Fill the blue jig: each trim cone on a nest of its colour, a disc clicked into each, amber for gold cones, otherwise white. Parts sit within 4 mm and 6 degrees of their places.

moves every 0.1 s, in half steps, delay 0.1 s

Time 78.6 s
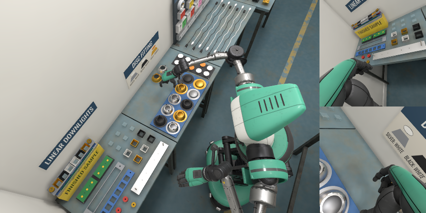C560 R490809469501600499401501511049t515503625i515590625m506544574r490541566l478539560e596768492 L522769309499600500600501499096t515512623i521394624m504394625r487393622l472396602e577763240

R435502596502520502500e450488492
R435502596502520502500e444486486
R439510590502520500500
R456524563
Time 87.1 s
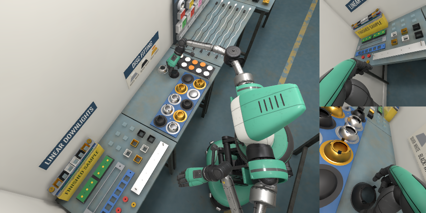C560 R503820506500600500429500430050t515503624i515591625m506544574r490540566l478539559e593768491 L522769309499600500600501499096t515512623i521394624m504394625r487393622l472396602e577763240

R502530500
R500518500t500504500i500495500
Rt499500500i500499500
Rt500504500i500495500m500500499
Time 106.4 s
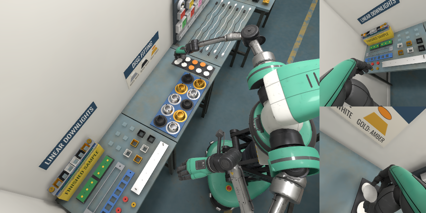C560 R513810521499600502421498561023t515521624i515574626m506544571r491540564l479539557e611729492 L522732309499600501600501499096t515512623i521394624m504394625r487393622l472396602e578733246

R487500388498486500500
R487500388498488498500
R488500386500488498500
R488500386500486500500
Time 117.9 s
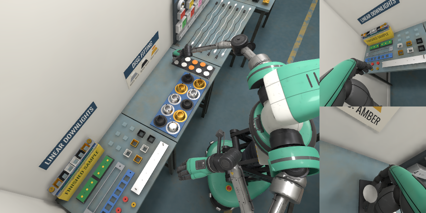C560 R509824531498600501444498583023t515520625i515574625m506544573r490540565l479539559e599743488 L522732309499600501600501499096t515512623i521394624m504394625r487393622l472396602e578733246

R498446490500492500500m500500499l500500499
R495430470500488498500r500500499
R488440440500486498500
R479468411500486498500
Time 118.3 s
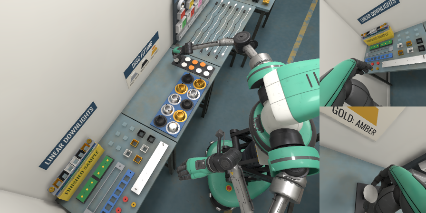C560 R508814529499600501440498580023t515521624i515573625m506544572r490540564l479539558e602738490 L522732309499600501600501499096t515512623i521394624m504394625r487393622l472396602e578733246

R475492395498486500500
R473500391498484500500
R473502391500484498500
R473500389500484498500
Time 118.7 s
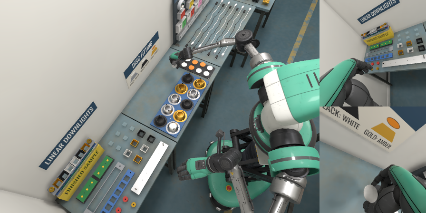C560 R503810509499600501432498573023t515521624i515573625m506544571r490540563l479539558e603737490 L522732309499600501600501499096t515512623i521394624m504394625r487393622l472396602e578733246

R473500389498486500500
R473500389498486500500
R473500389498484500500e466520487
R473500391500484500500
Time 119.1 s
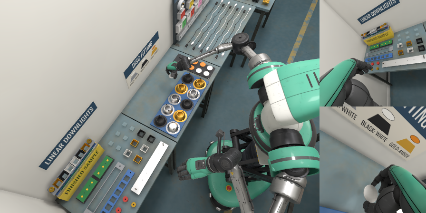C560 R498810486499600501424499565023t515521624i515573625m506544571r490540563l479539558e598741488 L523732309499600501600501499096t515512623i521394624m504394625r487393622l472396602e578733246

R473500391500484500500
R473500389498486498500
R473500391498486498500
R473500391500484500500
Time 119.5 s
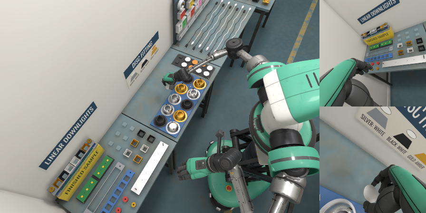C560 R492810463500600501418499557023t515521624i515573625m506544571r490540563l479539558e590746484 L522732309499600501600501499096t515512623i521394624m504394625r487393622l472396602e578733246

R473500391500484500500e449524462
R475500389500486500500
R473498389500486500500
R475500389500484500500
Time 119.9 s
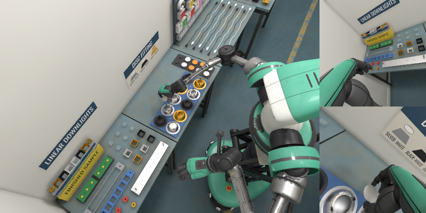C560 R487810440500600501412500548023t515521624i515573625m506544571r490540563l479539558e580752476 L522732309499600501600501499096t515512623i521394624m504394625r487393622l472396602e578733246

R473498393500484500500
R475500393500486500500e448516442
R479506409498488500500e458512449
R486518438498492500500e473512461
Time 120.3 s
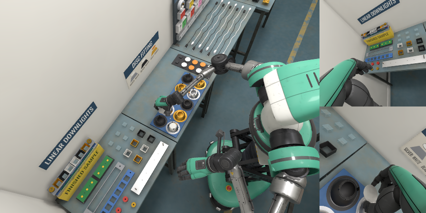C560 R481810418500600501407500538023t515521624i515573625m506544571r490540563l479539558e569757465 L522732309499600500600501499096t515512623i521394624m504394625r487393622l472396602e578733246

R493520468500496500500
R498512488
hold
hold
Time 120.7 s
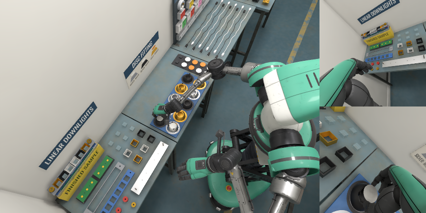C560 R479813409501600501406501534023t515521624i515573625m506544571r490540563l479539558e565759459 L522732309499600501600501499096t515512623i521394624m504394625r487393622l472396602e578733246

hold
R500504502500500502500
R500510502
R502514502500500502500
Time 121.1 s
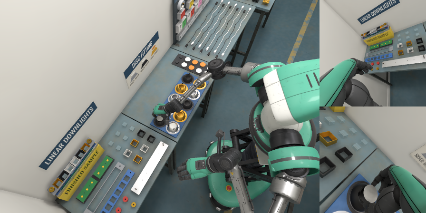C560 R479814409500600500406500534023t515521624i515573625m506544571r490540563l479539558e565759459 L522732309499600501600501499096t515512623i521394624m504394625r487393622l472396602e578733246

R502512500t500502500
R500506500502500502500t500501500i500499500
Rt500499500i500501500
Rt500499500i500502500
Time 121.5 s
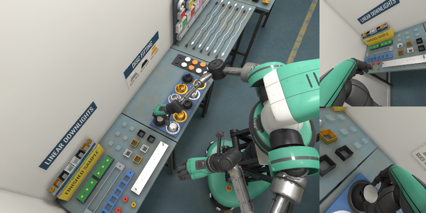C560 R479816409499600501406498534023t515520624i515573625m506544571r490540563l479539558e566760459 L522732309499600501600501499096t515512623i521394624m504394625r487393622l472396602e578733246

Rt500498500i500502500
Rt500498500i500502500
Rt500497500m500500501r500500501
Rm500500502l500500501
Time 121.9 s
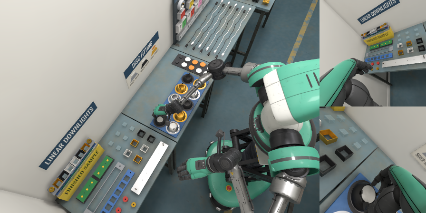C560 R479816409499600501406498534027t515518624i515576625m506544572r490540564l479539558e566760459 L522732309499600501600501499096t515512623i521394624m504394625r487393622l472396602e578733246

Rr500500502l500500502
hold
Ri500501500m500500501
Rr500500501
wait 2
R500494500498500498500
R498490502498500496500t500503500i500498500
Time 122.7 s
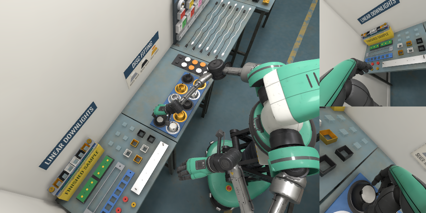C560 R479816409499600501406498534029t515517624i515577625m506543574r490540566l478539559e566760459 L522732309499600501600501499096t515512623i521394624m504394625r487393622l472396602e578733246

Rt500509500i500492500
Rt500512500i500489500
R500500500t500511500i500489500
Rt500503500i500495500
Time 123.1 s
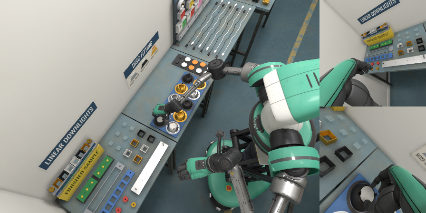C560 R479815409500600500406500534016t515526624i515569625m506543574r490540566l478539559e565760459 L522732309499600501600501499096t515512623i521394624m504394625r487393622l472396602e578733246

Rt501501500i501498500m500500499r500500499l501500499
Rt500501500i500499500m500500501r500501500l501500500
Rt500504500i500496500r500501500
Rm500500501r500500501
Rt500501500i500499500
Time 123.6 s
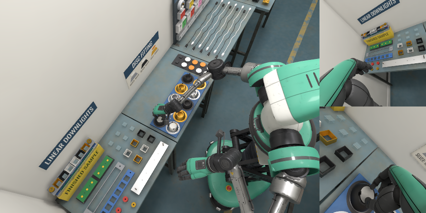C560 R479815409500600500406500534008t515530624i515564625m506543574r490541566l479539559e565760459 L522732309499600501600501499096t515512623i521394624m504394625r487393622l472396602e578733246

Rt500503499i500498499m500500498r500500499l500500499
Rt500501500i500499500m499500500r500500499l499500500
Rt500502500i500498500m500500499l500500499
Rt500501500m500500498r500500498l500500499
Rt500502500i500498500l501500498
R500504500t500499500i500500501m500500501r500500501l500500501
R500510500
R502516500i500501500
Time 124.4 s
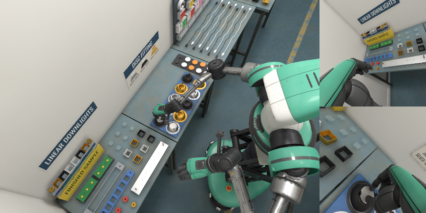C560 R479815409500600500406500534003t515534624i516560625m506543572r490540564l479539558e565760459 L522732309499600501600501499096t515512623i521394624m504394625r487393622l472396602e578733246

R502524498
R504532498
R504538500i500502501
R504540500t500499501
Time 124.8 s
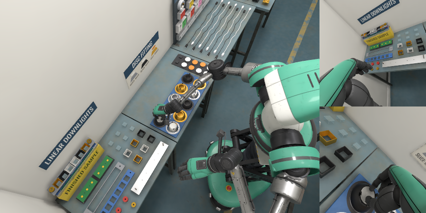C560 R479816409499600500406499534004t515533624i516560625m506543574r490540566l478539560e566760458 L523731309499600501600501499096t515512623i521394624m504394625r487393622l472396602e578733246

R504542500i500502500
Rt501502500i500499500m500500499r500500499l500500499
Rm500500498r500500498l501500498
Rm500500497r500500497
Rl500500498
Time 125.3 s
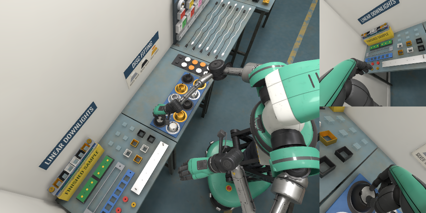C560 R479816409499600500406499534004t514533624i516560625m506544573r490540565l479539558e566760458 L524731309499600501600501499096t515512623i521394624m504394625r487393622l472396602e579733246

R504538500
R504514500
R502486500m500500499
R502462504500502498500t501496500i500503500m499500500
R506446512500506500500t500488501i500512501m500500502r500500502l501500502e498476516
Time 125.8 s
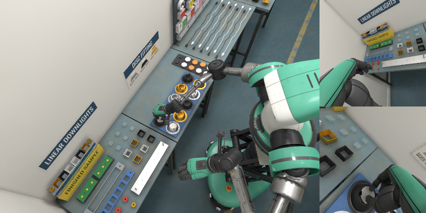C560 R479815409500600500406500534002t515535624i516559625m506544571r490540563l478539557e566760459 L523732309499600501600501499096t515512623i521394624m504394625r487393622l472396602e578733246

R525458541500510500500t499483501i499517501
R540474573500514500500t499486500i499514500m500500502l500500502
R549492596500516500500t500492500m500500502r500500502
R551500600500516500500l500500501
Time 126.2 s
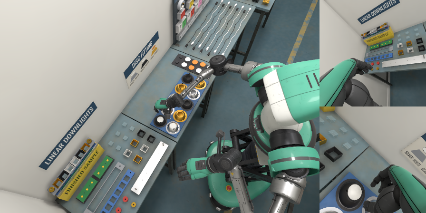C560 R483807417500600500409500541024t515520625i515574626m506544573r490540565l479539559e569756466 L523732309499600501600501499096t515512623i521394624m504394625r487393622l472396602e578733246

R551504600500516498500
R551502600500516498500
R553502598500516498500e564460552
R553504598500516498500
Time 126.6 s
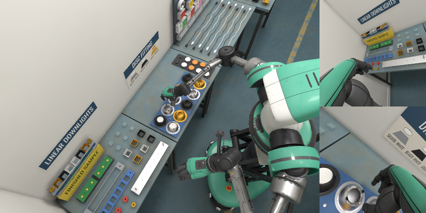C560 R494807438500600500414500551029t515517625i515577625m506544574r490540566l479539560e583752478 L522732309499600501600501499096t515512623i521394624m504394625r487393622l472396602e578733246

R551504600500516500500
R551502600500516500500
R551502600500516500500
R551502598500516498500
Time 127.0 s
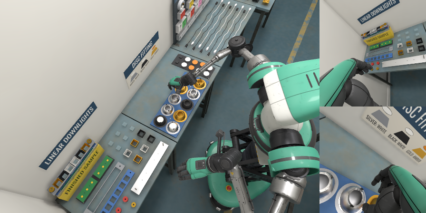C560 R504808458500600500420500560029t515517625i515577625m506544574r490540566l479539560e597742487 L522732309499600501600501499096t515512623i521394624m504394625r487393622l472396602e578733246

R553502600500516498500
R553502600500516500500
R553504600500516500500
R551504600500516500500
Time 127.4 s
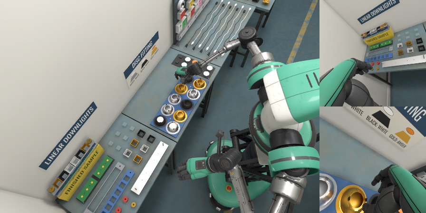C560 R515808479500600500428500569029t515517625i515577625m506544574r490540566l479539560e609731491 L522732309499600501600501499096t515512623i521394624m504394625r487393622l472396602e578733246

R551502600500516500500
R551502600500516500500
R551502600500516500500
R553502600502516498500
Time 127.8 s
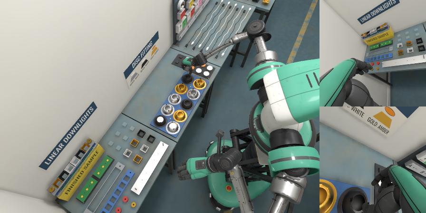C560 R526809500500600500436500577029t515517625i515577625m506544574r490540566l479539560e618721492 L522732309499600501600501499096t515512623i521394624m504394625r487393622l472396602e578733246

R553502600502516498500e526480497
R551504598500516500500
R545518587500514500500
R540538573500512500500
